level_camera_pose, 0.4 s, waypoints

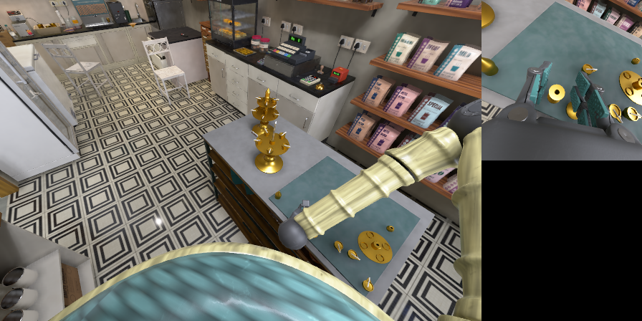R 280 696 337, 53 61 58, 74 0 -67, 47. Base. Camera 1643, 0 74 67, 100 0 0
R570674334553561558574500433047 B500500500

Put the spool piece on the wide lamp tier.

R570679334553561558574500433047
